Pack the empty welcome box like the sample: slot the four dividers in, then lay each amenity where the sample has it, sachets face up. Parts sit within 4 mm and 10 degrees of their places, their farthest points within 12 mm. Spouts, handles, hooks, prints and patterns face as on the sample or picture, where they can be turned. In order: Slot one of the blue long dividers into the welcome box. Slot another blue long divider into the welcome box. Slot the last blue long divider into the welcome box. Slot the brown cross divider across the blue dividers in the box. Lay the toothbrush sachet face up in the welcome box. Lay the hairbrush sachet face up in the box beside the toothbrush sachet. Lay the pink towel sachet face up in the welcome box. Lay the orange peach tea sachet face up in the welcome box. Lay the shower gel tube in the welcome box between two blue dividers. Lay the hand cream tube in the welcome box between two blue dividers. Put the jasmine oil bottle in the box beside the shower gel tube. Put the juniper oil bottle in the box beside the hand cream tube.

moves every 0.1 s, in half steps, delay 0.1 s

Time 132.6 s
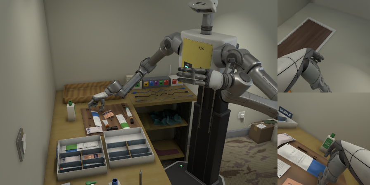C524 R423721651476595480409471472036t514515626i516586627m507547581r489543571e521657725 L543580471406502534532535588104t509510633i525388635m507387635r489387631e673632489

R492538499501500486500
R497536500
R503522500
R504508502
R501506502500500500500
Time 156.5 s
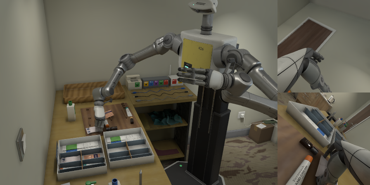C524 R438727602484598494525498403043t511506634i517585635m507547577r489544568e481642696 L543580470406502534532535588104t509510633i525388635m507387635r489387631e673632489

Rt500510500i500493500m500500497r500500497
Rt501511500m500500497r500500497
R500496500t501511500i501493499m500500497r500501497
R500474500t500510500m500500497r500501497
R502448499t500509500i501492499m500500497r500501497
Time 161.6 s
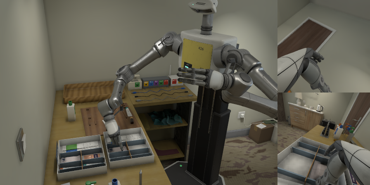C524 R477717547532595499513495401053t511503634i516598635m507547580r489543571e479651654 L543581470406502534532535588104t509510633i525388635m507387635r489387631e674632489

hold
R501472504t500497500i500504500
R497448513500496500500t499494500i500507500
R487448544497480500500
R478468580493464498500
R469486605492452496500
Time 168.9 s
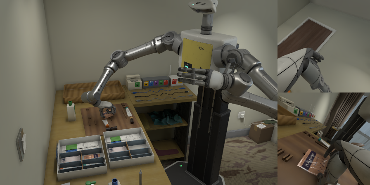C524 R449726645512598516594483531036t513514630i517585629m507547575r489543567e468630674 L543581470406502534532535588104t509510633i525388635m507387635r489387631e674632489

R504510502t500503500m500500497r500501497
R505512503t500503499m500500497
R505512503t500503499i500497499
Rt500504500r500501499
Rt500504500
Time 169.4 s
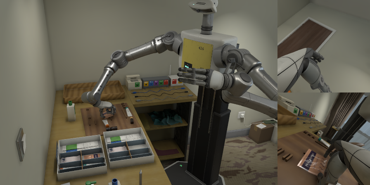C524 R449727645512598516594484531036t513514628i517585629m507547571r489544563e468630674 L543581470406502534532535588104t509510633i525388635m507387635r489387631e674632489

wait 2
R505502503
R505490503
R504472505
R503452500t500504499i500498499
R508434488498506501500t500503499e488456520
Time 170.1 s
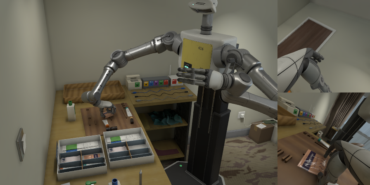C524 R449724646513598516594483531033t513516628i517584629m507547571r489545563e468627677 L542581470406502534532535588104t509510633i525388635m507387635r489387631e674632489

R517426473497514503500t500502499i500498499
R531442444491528508500t500502499
R547468418486542511500i500497499
R554484405484550513500
R555488403484552513500e502492519
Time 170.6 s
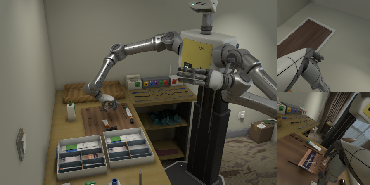C524 R456711632508599508599491510034t514516627i516583628m507547571r489545563e467619685 L543580470406502534532535588104t509510633i525388635m507387635r489387631e674632489

R555490406483552514500
R554490407483552514500t500504499i500498499
R553490410481552515500
R552492412481552515500
R550492413481552515500
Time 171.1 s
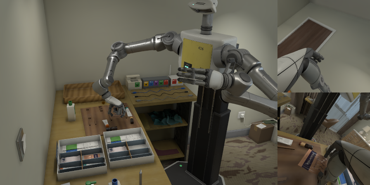C524 R467709610497600495595502470033t514516627i516584627m507547571r489545563e468618689 L543580470406502534532535588104t509510633i525388635m507387635r489387631e674632489

R552492412481552515500e504514502
R553492410481550515500e507530497
R555490406481550515500e519564492
R558490406481550515500e537606488
R558490404480550516500e556638477
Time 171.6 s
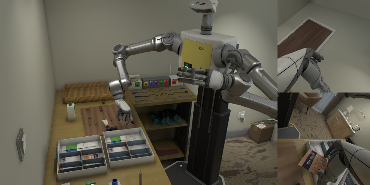C524 R480707585478597488569507428033t514516627i516584627m507547571r489545563e472630689 L543580470406502534532535588104t509510633i525388635m507387635r489387631e674632489

R557490402480550516500
R557490399480552516500
R558490396481552518500
R556494401483550517500
R541508430487536513500
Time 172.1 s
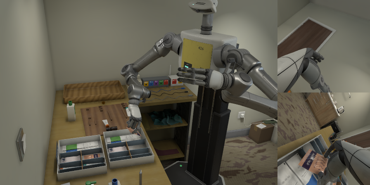C524 R494704559460591488531501405033t514516627i516584627m507547571r489545563e493666672 L543580470406502534532535588104t509510633i525388635m507387635r489387631e673632489

R525526464492518509500
R510524490497506505500
hold
R500500503
hold
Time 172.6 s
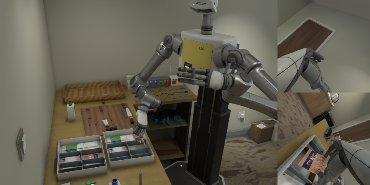C524 R498708552454588490519498402033t514516627i516584627m507547571r489545563e501673667 L543580470406502534532535588104t509510633i525388635m507387635r489387631e673632489

R500500500500500500500
R494510499505502496500
R489522499511504494500
R490532500511502494500
R496534501
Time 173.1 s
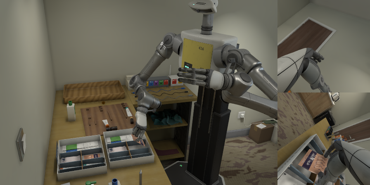C524 R496712551456590495517503402033t514516627i516584627m507547571r489545563e500672664 L543581470406502534532535588104t509510633i525388635m507387635r489387631e673632489

R500534503
R503530503
R503518503
R500506503
hold
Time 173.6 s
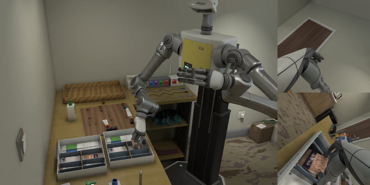C524 R496719551457590496518504402033t514516627i516584627m507547571r489545563e502674664 L543580470406502534532535588104t509510633i525388635m507387635r489387631e673632489

hold
Ri501497499r500500501
Rt500501501i501499501m500500502r500500502
Rt499498504i500504505m500500506r500499506
Rt498493505i499508507m500500507r500499506
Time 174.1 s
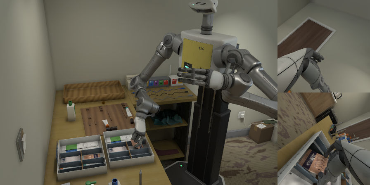C524 R496719551457590496518504402033t514516627i517584627m507547572r489545564e502674664 L543581470406502534532535588104t509510633i525388635m507387635r489387631e673632489

Rt498493505i499508506m500500507r500499506
Rt499493503
Rt499496501
Rt500499500
hold
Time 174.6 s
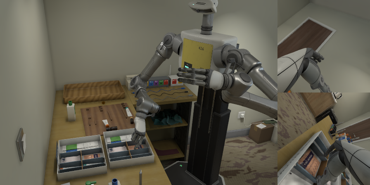C524 R496719551457590496518504402046t512507633i516593634m507547580r489544571e502674664 L543581470406502534532535588104t509510633i525388635m507387635r489387631e673632489

hold
R501478502t500501500
R501458502
R500448503
R500454503
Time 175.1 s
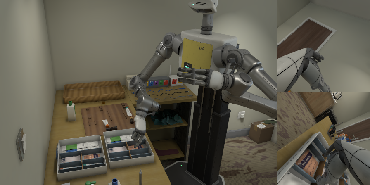C524 R496714551457590495518503402045t512509633i516593634m507547580r489544571e500672664 L543581470406502534532535588104t509510633i525388635m507387635r489387631e673632489

R500470503
hold
hold
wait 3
Rt500498500i501503500
Rt498492501i500510501
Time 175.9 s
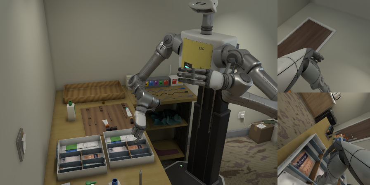C524 R496709551457590495518503402046t512509633i516593634m507547580r489544571e499671664 L543581470406502534532535588104t509510633i525388635m507387635r489387631e673632489

Rt498486502i501516501
Rt497485500i500514500
Rt498489499i500509499
hold
hold
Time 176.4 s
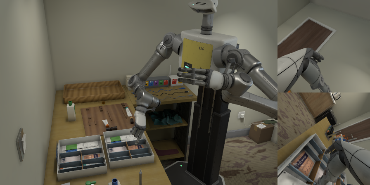C524 R496709551457590495518504402073t509490633i516610635m507547580r489544571e499671664 L543581470406502534532535588104t509510633i525388635m507387635r489387631e673632489

hold
R497498525497508497500t500503501i500499501
R493498555495518494500t501507501i500495501
R489498588491528492500t501510501i500492501
R486496609488536489500t502511500i500490500e542512602
R485498621489542486500t501509500i500490500e552508612
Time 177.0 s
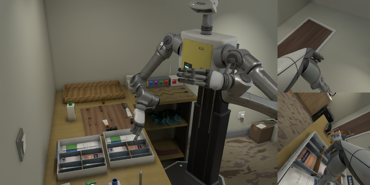C524 R495709561460592497507500400063t510497634i516605636m507547580r489544571e502673673 L543581470406502534532535588104t509510633i525388635m507387635r489387631e673632489

R484498624489544486500t501509500i500490500e562504612
R483500625489546486500t501509500i500490500e572498611
R481500626489548486500t501509500i500490500e577492607
R483498628487548484500t501509500i500490500
R484498626487548484500t501508500i500496500
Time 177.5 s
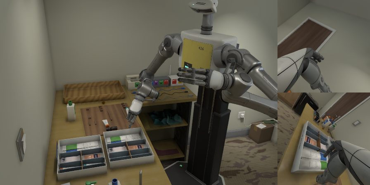C524 R491709595474596500464490407039t512512634i516588636m507547580r489544571e523672708 L543580470406502534532535588104t509510633i525388635m507387635r489387631e673632489

R483500628489548486500t500502500i500496500
R484500626489548486500t500501500
R483500628489548486500t500501500
R483498628489548486500
R483500628489548486500i500497499e584454566
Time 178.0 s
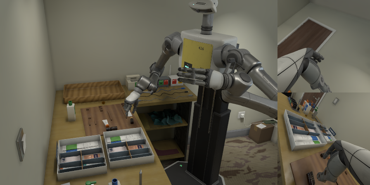C524 R487708627487599497428488431032t513517634i516582636m507547580r489544571e546663730 L543580470406502534532535588104t509510633i525388635m507387635r489387631e673632489

R485500628489546486500t500502500i500500499
R484500629489546486500
R484502626489544486500
R487514611491538489500
R489530591494530492500i500500501
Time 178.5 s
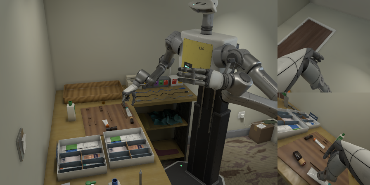C524 R484709658498599489406494465030t513519634i516582635m507547580r489544571e565650742 L543580470406502534532535588104t509510633i525388635m507387635r489387631e673632489

R493544555496518495500
R499548521
R500532503
R500512500
hold
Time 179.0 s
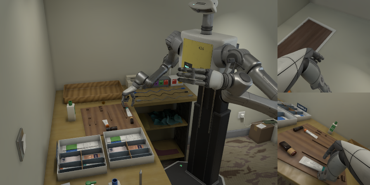C524 R482718667500599486403496475029t513519634i516582636m507547580r489544571e570652740 L543581470406502534532535588104t509510633i525388635m507387635r489387631e673632489

hold
R501512502500502500500t500502500i500497500
R501524502t501505500i500494500
R501530502t501505500i500493500
R501526502t501505500i500494500
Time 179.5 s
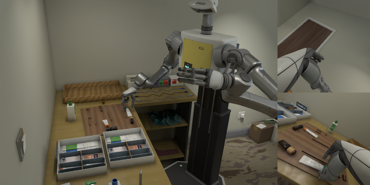C524 R482720667500599487403496476027t514521634i516580636m507547580r489544571e570654739 L543580470406502534532535588104t509510633i525388635m507387635r489387631e673632489

R501524502t501505500
R501522502t501508498i501491498m500500499r500500499
R501514502t500501500i500499500m499500500r500499500e500504497
Rt500499500e496500501
Rt499498501m500500501r500500501
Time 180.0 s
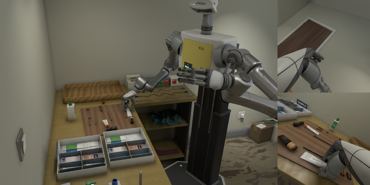C524 R482726667500599487403496476014t515529634i517571635m507547580r489543571e571656737 L543580470406502534532535588104t509510633i525388635m507387635r489387631e673632489

hold
Rt500501500i499497500
Rt501505500i500493500
Rt501506500
Ri501493500
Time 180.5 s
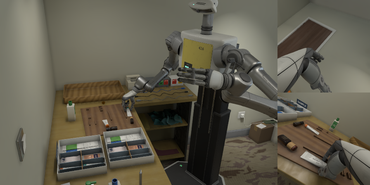C524 R482726667500599487403496476011t515531634i516569636m507547580r489544572e571656737 L543580470406502534532535588104t509510633i525388635m507387635r489387631e673632489

Rt500501500i500496499
Rt500505498i501492497m500500498r500500498
Rt500507498i501491497m500500496r500500497
Rt501510498r500500497
Rt501510498m500500497r500500497
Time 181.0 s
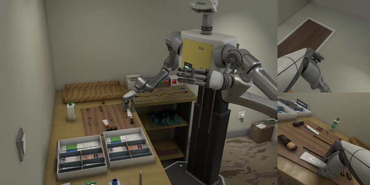C524 R482726667500599487403496476010t515531634i517566635m507547577r489544569e571656737 L543580470406502534532535588104t509510633i525388635m507387635r489387631e673632489

Rt501509498m500500497r500500497
Rt500508498m500500497r500500497
R500494500
R501474502t500507498m500500497r500501497
R501448502
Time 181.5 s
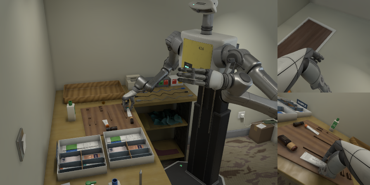C524 R482725667500599487403496476009t515532634i517566635m507547574r489544565e571656737 L543581470406502534532535588104t509510633i525388635m507387635r489387631e673632489

R502428493498498501500m500500497r500501497
R504422476500492503500t501508498m500500497r500501498
R510440440504482505500
R515462405508470509500e443522487
R519480381507462512500e434540469
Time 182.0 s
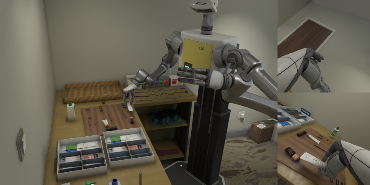C524 R484709656497599489407493465009t515532634i517566635m507548570r489545562e563654740 L543580471406502534532535588104t509510633i525388635m507387635r489387631e673632489

R519486374506460513500e426544460
R520490373504458512500e420546449
R520492373507458512500
R520492373507456512500
R520490373507456512500
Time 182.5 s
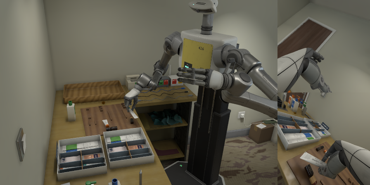C524 R488707627489599493424487436009t515532634i517566635m507548570r489545562e548664729 L543580470406502534532535588104t509510633i525388635m507387635r489387631e673632489

R521490374507456512500
R521490374506454513500
R521490374506454513500
R520492373507456512500
R520490373506456511500e409510391
